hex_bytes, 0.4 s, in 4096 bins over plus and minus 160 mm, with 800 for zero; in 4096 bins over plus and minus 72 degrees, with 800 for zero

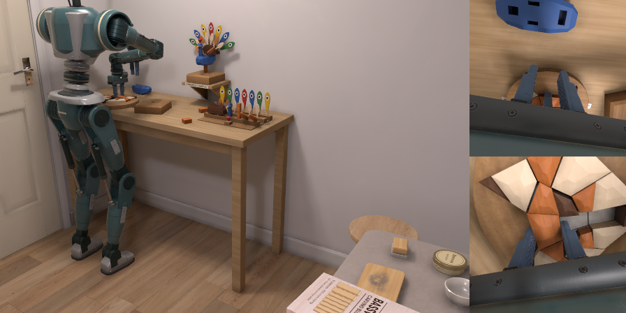R -653 607 2535, 0 100 0, -54 -1 -84, 38. L -582 501 2666, 0 100 0, 76 0 -65, 31. Base. Camera 643, 0 36 93, 100 0 0

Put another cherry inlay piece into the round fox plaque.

80280080480080080085C800800800800800800B77800800800
